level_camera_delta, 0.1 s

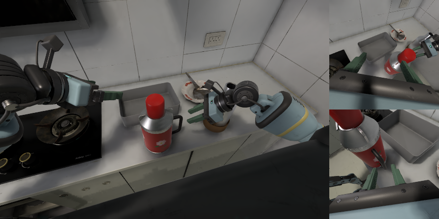R 106 451 355, -69 71 14, 19 -1 98, 39. L -174 272 311, 38 64 67, 88 -2 -47, 96. Base. Head -16 49. Camera 610, 0 76 65, 100 0 0

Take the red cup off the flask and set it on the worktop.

R500499500500500500500 L552513493497501503500 B500500500
